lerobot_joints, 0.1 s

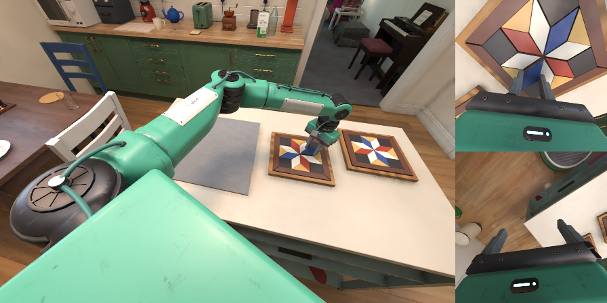R joints -7 119 12 112 118 -84 25, 458 -461 308, 0 0 -100, 0 100 0, 110. L joints 86 14 -99 65 91 -79 31, 708 52 49, 0 0 -100, 34 94 0, 33. Torso joints 648. Base. Head 38 49. Camera 117 45 586, 51 40 -76, 61 -79 0
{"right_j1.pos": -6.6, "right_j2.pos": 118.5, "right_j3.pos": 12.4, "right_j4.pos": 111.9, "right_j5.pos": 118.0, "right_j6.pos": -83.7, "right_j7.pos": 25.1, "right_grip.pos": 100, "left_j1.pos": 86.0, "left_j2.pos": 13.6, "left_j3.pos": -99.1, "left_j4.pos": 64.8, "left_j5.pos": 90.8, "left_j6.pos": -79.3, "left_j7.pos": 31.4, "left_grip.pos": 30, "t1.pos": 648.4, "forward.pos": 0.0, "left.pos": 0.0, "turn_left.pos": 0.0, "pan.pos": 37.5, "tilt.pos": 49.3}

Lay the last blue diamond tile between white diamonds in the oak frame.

{"right_j1.pos": -6.6, "right_j2.pos": 118.5, "right_j3.pos": 12.4, "right_j4.pos": 111.9, "right_j5.pos": 118.0, "right_j6.pos": -83.7, "right_j7.pos": 25.1, "right_grip.pos": 100, "left_j1.pos": 85.6, "left_j2.pos": 13.6, "left_j3.pos": -99.2, "left_j4.pos": 64.7, "left_j5.pos": 90.5, "left_j6.pos": -79.0, "left_j7.pos": 31.3, "left_grip.pos": 0, "t1.pos": 648.4, "forward.pos": 0.0, "left.pos": -0.1, "turn_left.pos": 0.0, "pan.pos": 37.5, "tilt.pos": 49.3}
